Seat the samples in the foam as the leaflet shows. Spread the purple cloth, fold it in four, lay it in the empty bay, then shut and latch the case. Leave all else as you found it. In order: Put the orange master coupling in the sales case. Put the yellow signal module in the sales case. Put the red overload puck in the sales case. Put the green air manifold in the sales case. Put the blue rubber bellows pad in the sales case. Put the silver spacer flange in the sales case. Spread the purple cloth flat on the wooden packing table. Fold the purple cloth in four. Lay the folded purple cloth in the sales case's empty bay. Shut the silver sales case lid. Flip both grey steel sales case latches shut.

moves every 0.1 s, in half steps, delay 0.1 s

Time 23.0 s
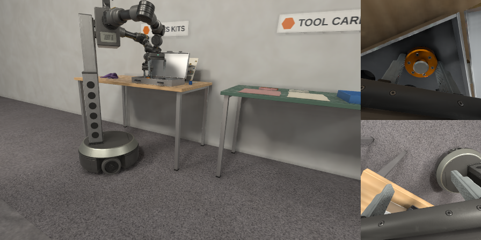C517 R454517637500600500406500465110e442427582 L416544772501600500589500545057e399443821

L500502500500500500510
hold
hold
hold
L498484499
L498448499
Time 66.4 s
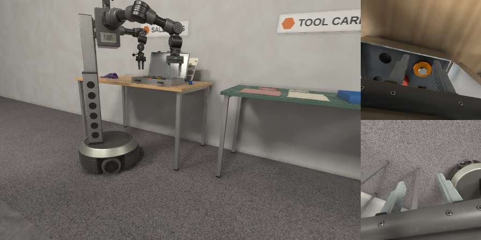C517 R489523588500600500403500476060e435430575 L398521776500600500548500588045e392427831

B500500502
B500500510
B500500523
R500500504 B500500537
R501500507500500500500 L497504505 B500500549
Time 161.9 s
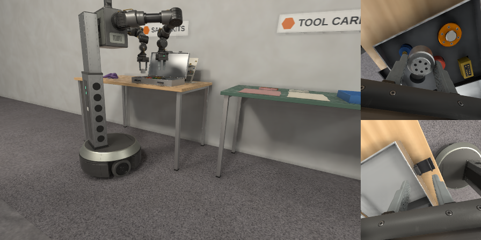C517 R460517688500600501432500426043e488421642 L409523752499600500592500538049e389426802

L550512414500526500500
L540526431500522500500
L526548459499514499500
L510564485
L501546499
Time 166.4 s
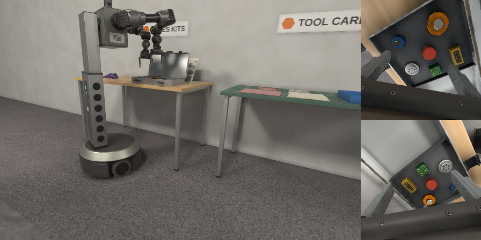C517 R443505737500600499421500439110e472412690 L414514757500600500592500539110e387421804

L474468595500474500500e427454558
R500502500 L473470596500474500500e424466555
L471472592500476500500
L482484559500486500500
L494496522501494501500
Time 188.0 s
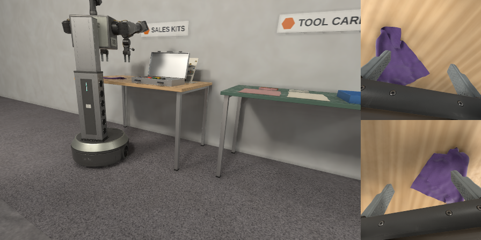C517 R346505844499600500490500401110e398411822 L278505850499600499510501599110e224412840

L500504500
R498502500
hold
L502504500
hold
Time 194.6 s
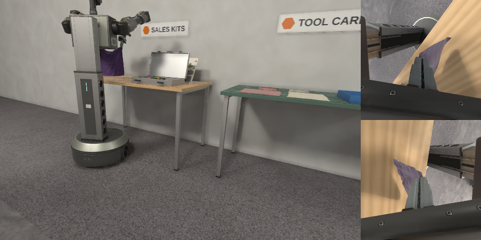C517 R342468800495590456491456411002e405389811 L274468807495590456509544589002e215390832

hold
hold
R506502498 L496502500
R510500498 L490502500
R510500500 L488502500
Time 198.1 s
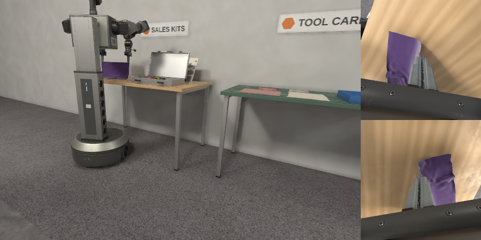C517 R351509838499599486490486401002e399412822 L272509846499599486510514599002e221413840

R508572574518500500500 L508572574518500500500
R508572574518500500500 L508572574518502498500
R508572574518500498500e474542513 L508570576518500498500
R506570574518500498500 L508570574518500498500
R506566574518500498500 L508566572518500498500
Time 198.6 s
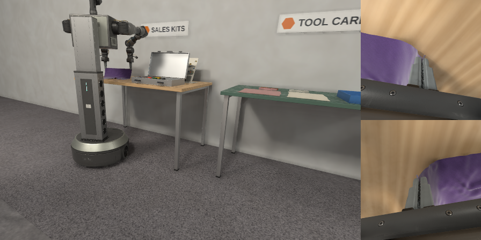C517 R353528857501600500490501401002e393425826 L274528865500600500510500599002e227426843

R506562570518500500500 L506562570518500498500
R508556568518500500500 L508554570518500500500
R508548562518502500500 L508548562516500500500
R505542554514502498500 L505542552514500500500e528528497
R503540532504500500500e480544501 L503538532506500498500
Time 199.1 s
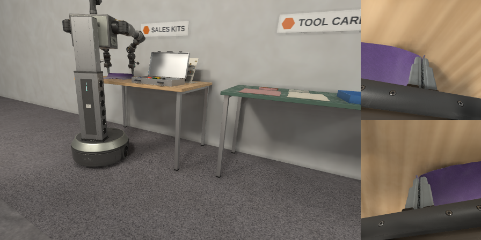C517 R355543875502599515490515402002e386438827 L276543883501599514510486598002e235439843

R500538508494500500500e480540499 L500536510496500500500
R498532494488500502500 L500532494486500500500
R498526488484500502500 L500528486484500502500
R500516490 L500516490490500502500
hold
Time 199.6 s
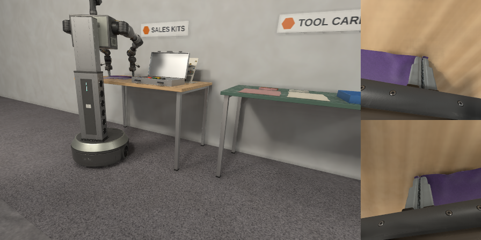C517 R355552877501600509490509401002e380447827 L277551886501600509510491599002e243446841

hold
hold
R500506510498500500540 L500506512500500500540
R503506520498500500540 L503506522500500500540
R503506526500500498540 L503506526500500500540
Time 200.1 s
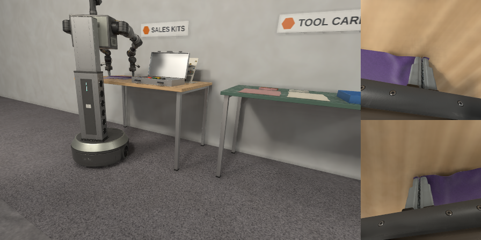C517 R355552878501600507489507401002e378448827 L277552886500600507510493599002e244447841

R503506528502500498540 L503506526500500500540e526522493
R503508526500500500526 L503506526500500500540e530528491
R503510522e466524497 L503506526500500500540
R500510514e478520495 L502508516500500500529
R502504508 L502502506
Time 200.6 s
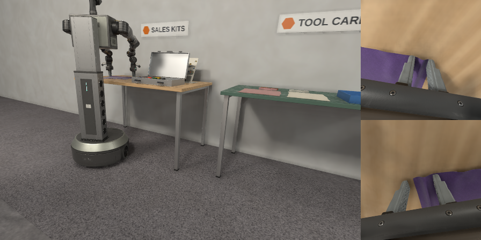C517 R356551884501600507489507401046e370452827 L277551892501600507510493599031e252452839

R500472504 L500472500
R500438500 L500438498
R496418482 L502418482
R491420458498500500500 L501418458498500500500
R486426436 L502426436496500500500
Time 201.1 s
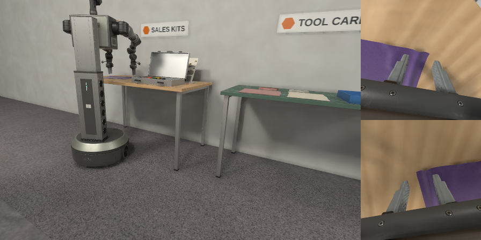C517 R355541883501600507489507401045e377442828 L277541892501600507510493599046e245443842

R482432422496500500500 L502432422496500500500
R480434416494500500500e552436491 L502434414494500500500
R478434413492500502500e540434489 L502434410494500500500e450444497
R478434411 L504434408494500500500e462446495
R480434412494500500500 L504434410494500500500e474438493
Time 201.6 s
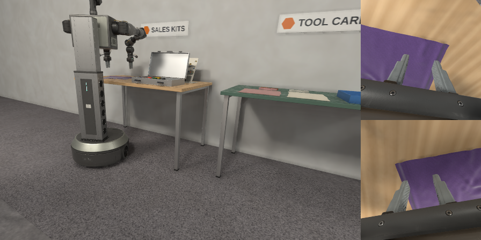C517 R350521864501600504489504401045e392426826 L278521872501600504510496599046e229427843

R482434412492500500500e520444487 L504434410492500500500e480432491
R482440418e514446488 L502440416e486442490
R489462448494500500500 L501462446
R495490480 L499490480496500500500
L500502500
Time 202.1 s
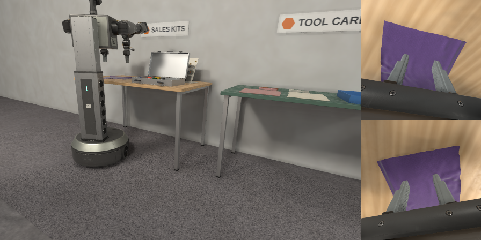C517 R346505844500600501490501401045e398413823 L278505851500600502511498599046e223413841

hold
hold
hold
R498500496
R496500498
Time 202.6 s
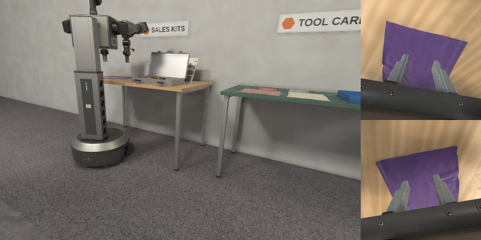C517 R346505844500600499490499401045e398413823 L278505851500600500511500599046e223413841

hold
hold
hold
hold
R504538508500500500495 L496540508500500500494
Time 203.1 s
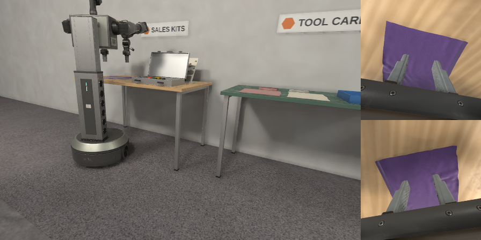C517 R345505843500600499490499401045e397413823 L278505851500600500511500599046e223413841

R508578516 L495578520
R511598520500502500500 L493596528500502502500
R513596522 L493594530
R513592520502502500500e492556504 L491592524e512558506
R512590516e490554504 L491590520e514556500
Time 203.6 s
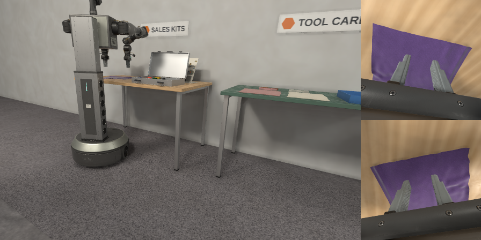C517 R347523847500600499489499401040e396426825 L277523856500600499511501599040e225426842

R508586514 L493586520502502500500e514556500
R506584512502502500500 L492584518e514556498
R504578510 L496580512e512552496
R502568506 L498570504e514544496
R500548500 L500548500
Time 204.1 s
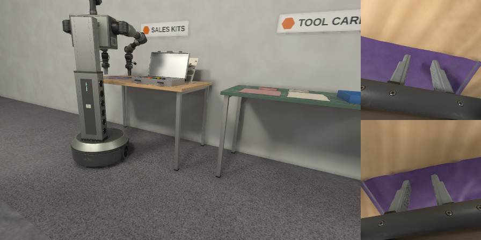C517 R350545851501600500487500401040e392441825 L275545861499600500512501599040e229441842

R500526498 L500524500
R500512498 L500510498
L500504498
hold
hold
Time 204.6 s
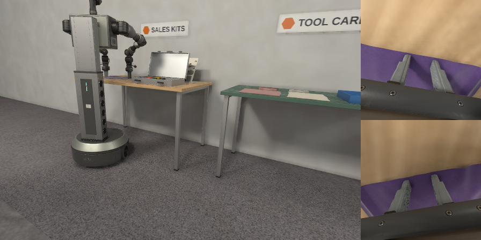C517 R350552851501600500487500401040e391446825 L275552861500600500512500599040e231446842

R500506500 L500506500
R500506500500500500490 L500508500500500500490
R500508500500500500490 L500508500500500500490
R500508500500500500490 L500510500500500500490
R500508500500500500490 L500510500500500500490
R502508502500500500490 L500510502500500500490
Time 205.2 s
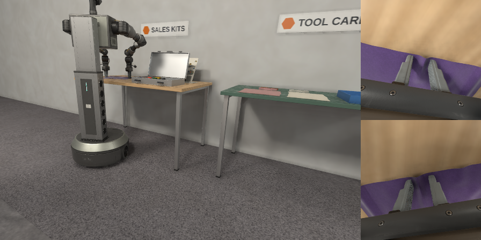C517 R350552851501600500487500401031e391446825 L275552861500600500512500599030e231446842

R502508502500500500490 L500510502500500500490
R502508502500500500490 L500510502500500500490
R502508502500500500492 L500510502500500500491
R502508502500500500494 L500510500500500500495
hold
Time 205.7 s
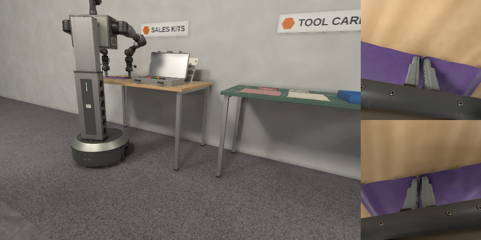C517 R350552851500600500488500401006e391446825 L275552861500600500512500599008e231446842

hold
R504472508 L502472508
R506436518 L504436516
R507412524 L507412522500502500495
R506410518 L504410518
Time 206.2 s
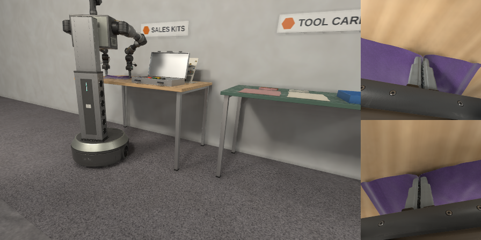C517 R350546853500600500488500401002e392442825 L276546863500600500512500599002e230441842

R506412518500502500500e510432502 L505412522
R509416522e506434500 L509416526498502498500e504436500
R509424526498504500500e504442498 L511424534498504500500
R511428530498506500500 L513428544500506500500
R511436530498508500500 L515436552500508500500
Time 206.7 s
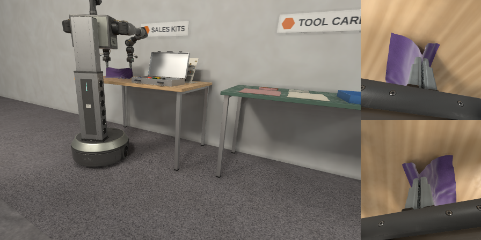C517 R352522859500600500486500401002e395425825 L278522869500600500515500599002e231425843

R511438532500510500500 L518438560500510500500
R513446532500512500500 L518446564500512500500
R511454530500514500500 L518454564502514500500
R508470518500514500500 L517468554502514500500
R504486504500514500500 L515486540502514500500
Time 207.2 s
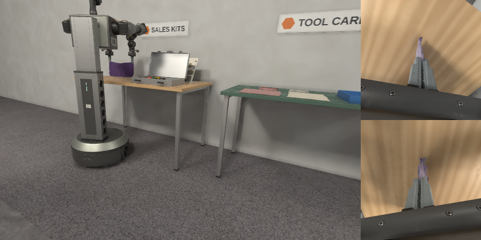C517 R356506867500600500476500403002e394416824 L282506885500600499524501597002e243417842

R499516476500516500500 L510516516500516502500
R491538452500518500500 L506540494500518502500
R484548434500518500500e524526495 L501548478502518500500
R480546426500516500500 L497546468502516498500
R478542421500516500500 L497542460500516498500
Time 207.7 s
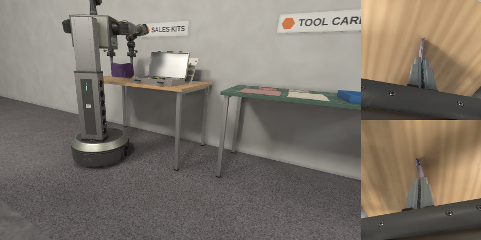C517 R354510859500600500462500408002e398419824 L285510888499600500539501592002e249420842

R476538421500516500500 L495538458500516500500
R476540421502516498500 L495540456502516500500e466506503
R478542425502514498500 L493544456504514498500e460508503
R476546429506512496500 L489546456506512494500e452512501
R470552433510510494500e458520517 L485550456510510492500
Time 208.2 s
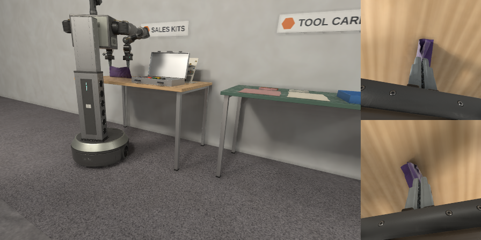C517 R348521838501600502449502414002e401427823 L284521877500600502551498586002e240423843

R468556437514506492500e435514522 L479556457514508492500
R471556443516506490500 L477558457516506490500
R471562445518506488500 L477562457518506488500
R471560449518504488500e380538515 L479560457520504485500
R473556453518502486500e370534509 L479556457518504486500
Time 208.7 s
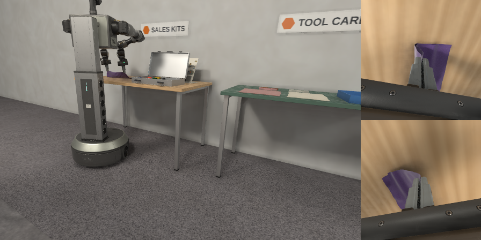C517 R340536822510599514443517419002e383437828 L278536865509599514557483581002e224431842

R473554455518502488500e374546497 L475554459518502488500
R473552457516502488500e384560485 L475552461516502488500e429568474
R477546465514500490500e399558479 L477546465514502490500e429568468
R485528478510500494500 L485528480510500494500
L496512492
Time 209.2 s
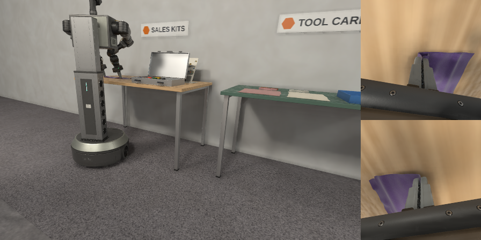C517 R333549811521594529445535424002e352450827 L272549855521594528555465576002e207447837

R502504500
hold
hold
hold
L498502502
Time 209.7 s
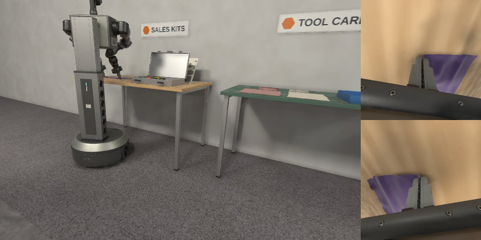C517 R333551810522593530445537425002e349452826 L272551854522593530555463575002e205448836

R500502502
L500502502
hold
hold
R498502500500500500520 L500502500500500500520
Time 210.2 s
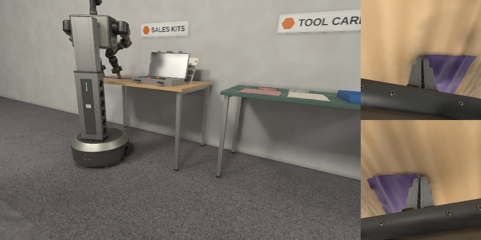C517 R333551810522593530445537425002e349451826 L271551854522593530555463575002e205448836

R500502500
hold
L498504496
R498498496 L498498496
R498470496e478454505 L498470496
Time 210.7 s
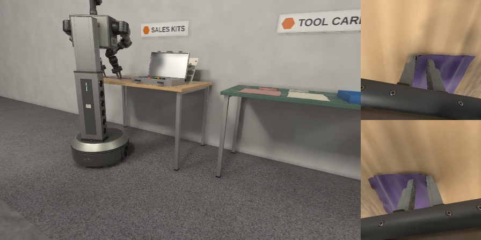C517 R333550810522593530445537425022e349451826 L272550854522593530555463575021e205448836

R498436502500496500540e476420509 L502436498500496500540
R496428518498486502540e510412516 L508428492498486500540
R497438536494472502540e546422517 L516438482494472504540
R496454558488456504540 L527452473488454506540
R492462576486442506540 L535462469486442506540
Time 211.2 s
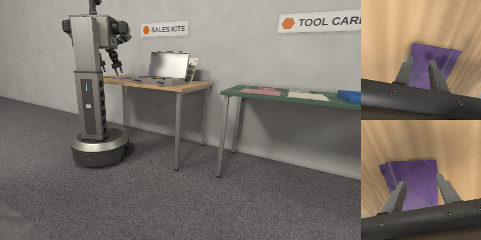C517 R332536814518594531454535419065e350435828 L272536852518594530547465581037e208438838

R492466584486436506530 L539468463484436504540e605462521
R490466584484434504500 L537468461484434504540
R488466582484434500500 L535466457484434502529
R488466580486434500500e552460491 L537466457484434500500e576462502
R490466580486434498500 L537468457484434498500e568456498
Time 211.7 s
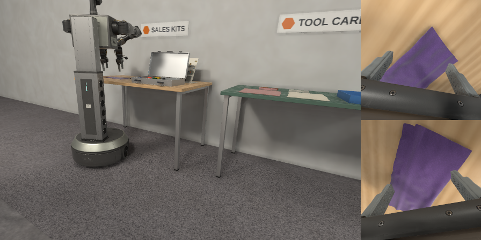C517 R330526835500598521505521402110e378423829 L282526843500598522496478597109e232429843

R494466582486434496500 L539468459484434496500e552462497
R494466580486436494500 L541468459484436492500
R494466578488436492500 L543466459486436490500e526472495
R494468578488434490500 L541468459488434490500e522464495
R494470574490440488500 L539468463490440490500e516472496
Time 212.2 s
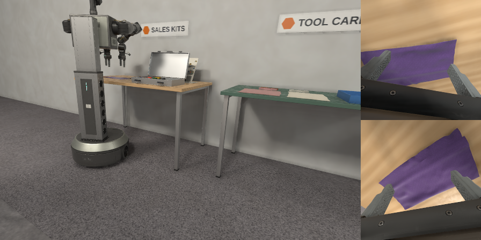C517 R328517856496600505561507421110e376414828 L293517831496600506439493579110e244420842

R497480548496462492500 L525480475492462492500
R498494516500486498500e488502500
hold
hold
R502502500 L502502500
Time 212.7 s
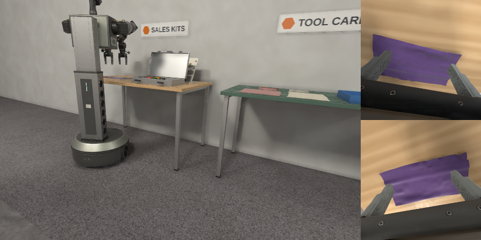C517 R327512866500600500581500442110e366412828 L298512826500600500419500559110e246417842

hold
R496524496498500500460 L502524504502500500460
R492562486496502502460 L508562514504500498460
R487592480494502504460e500576510 L515590522506500496460
R488600482492500504460e494586508 L517598524508500496460
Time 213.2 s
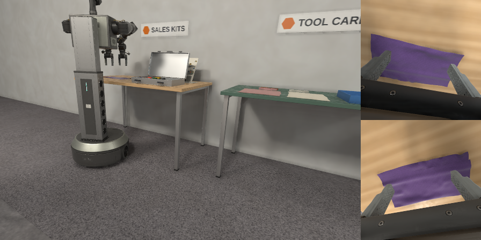C517 R326518865499600499581500441109e366416829 L299518827501600501419500559103e247422842

R488598482492500504460 L515596522508500494460
R487594480496502504462 L512594518506502494468e508568496
R490586486498502502500e490576494 L506588512506502496500
R494580492e488572490 L504580506504500498500
R500562498 L502562502
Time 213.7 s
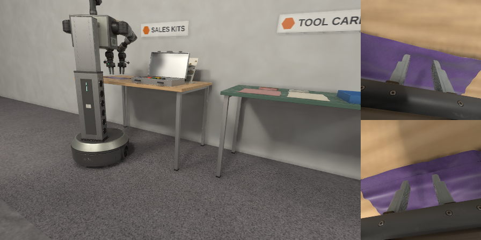C517 R323543861496600493580499440042e363438829 L302543832505600506420500560042e250441842

R502538500 L500538502
R500518500 L500520500
hold
hold
hold
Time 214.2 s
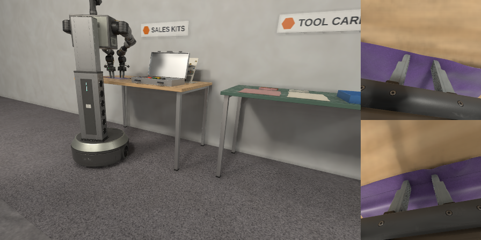C517 R323552861496600493580500440042e361446828 L302552833505600507419500559042e250448840

hold
R500506498
R500508500498500500490 L500506500500500500490e494512498
R500508500498500500490 L500508500500500500490
R500510498500500500490 L500508500500500500490
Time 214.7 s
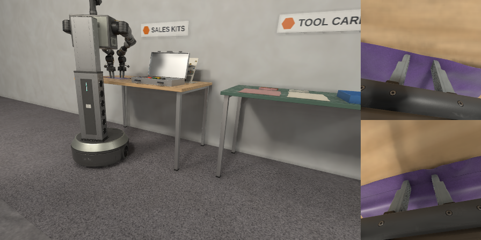C517 R323552861495600493580500440041e361446828 L303552833505600507420500559042e250449840

R502510498500500500490
R502510498498500500490 L500508500500500500490
R500510500498500500490 L498508502500500500490
R500510500498500500490 L498508502500500500490
R500510500498500500491 L498508502500500500490
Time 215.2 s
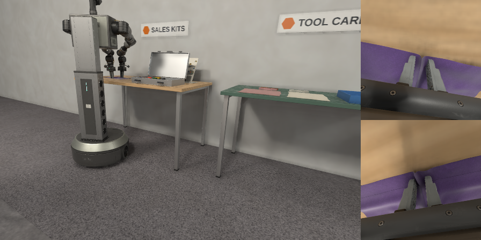C517 R323552860495600494580500440018e361446828 L303552832505600507420500559022e249449840

R500510500500500500494 L500508502500500500494
L500508502500500502494
R502510498
R502510498498500500500 L500508502500500500500
hold
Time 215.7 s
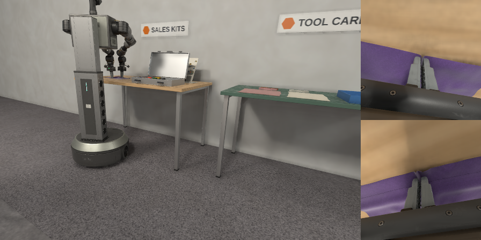C517 R323552861495600494580500440004e361446828 L303552832505600507420499559004e250449840

hold
R502474498 L498474502
R502440498 L500440502
R500418502500498500495 L502418502500498500495
R500416496498498500500 L500416498e496432508
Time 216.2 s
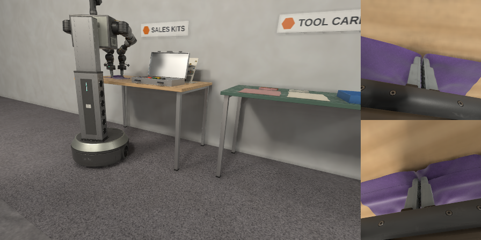C517 R323546861495600493580500440004e363442829 L302546833505600507420500559004e249445841

R500416494498502500500 L498418498500504500500e496428506
R502420492498508502500 L496422500500508500500
R504424486498514500500 L494424500500514500500
R507424478498520500500 L490426498500522500500
R509428470500528500500 L488428496498528500500
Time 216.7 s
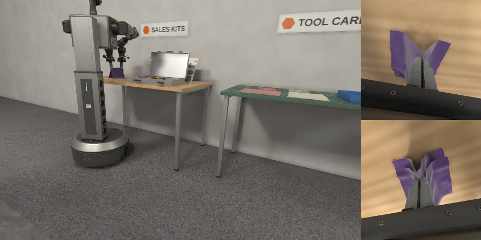C517 R323523859495600493577500436002e370426830 L302523833506600507423500563002e246427843

R509428464500534500500 L484428496498534502500
R511432460498538500500 L484432496500538502500
R511434458498542500500 L484436496500540500500e472438491
R511440454498544500500 L484442496500544500500
R507448450500548500500e538452483 L484448496500548500500
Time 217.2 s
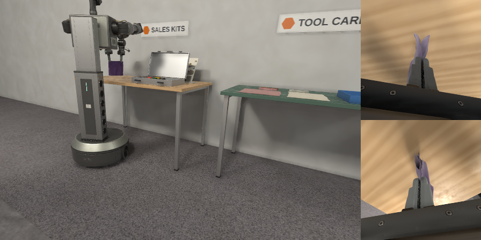C517 R326504849492600495553500415002e383415827 L298504832507600505446500584002e238411841

R504462440498554500500e528462485 L486460498500552500500
R502472434498558500500e528474487 L486470498500556500500
R502482432498560500500 L488480500500560500500
R502488436498558500500e514482492 L490486502500558500500
R501492458498538500500e504482494 L494494502500538500500
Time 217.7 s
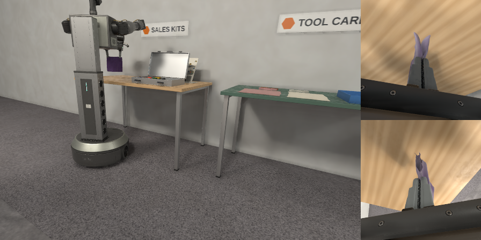C517 R327493833491600500506500400002e391407824 L294493831509600501493500600002e231403839

Re500490498
hold
R500504500
hold
hold
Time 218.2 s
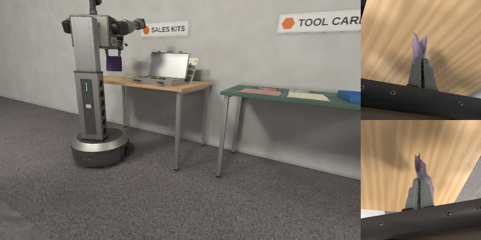C517 R327492828491600500490499401002e391405823 L293492832509600499510500600002e230402839

hold
R502504498 L502502498
R502504500
hold
hold
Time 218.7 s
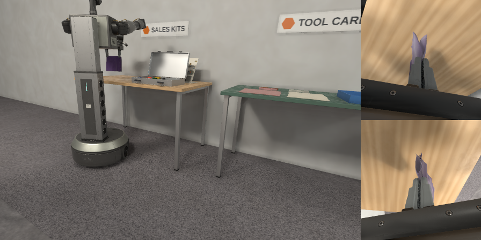C517 R328492827491600500490499401002e392405823 L293492831509600499510500600002e230402839

hold
hold
hold
B498500503
B494500509
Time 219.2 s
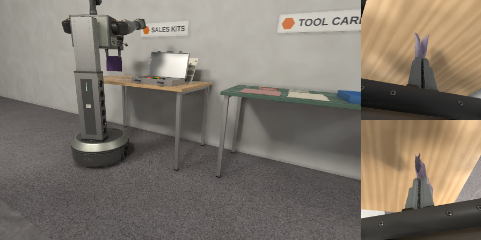C517 R328492828491600500490499401002e392405823 L293492831509600499510500600002e230402839

B489500517
L498500496500502500500 B484500525
R496500496 L496500496 B479499533
R496500496 L496500496 B475499540
B471499545
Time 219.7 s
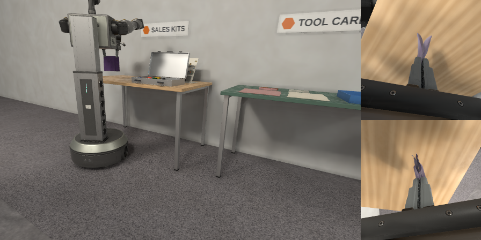C517 R320493823491600499497499400002e384405822 L286492824509600500504500600002e222402827

B467498551
L500500498 B463498557
R498500498 B459498561
B456497565
L500502498 B453497573
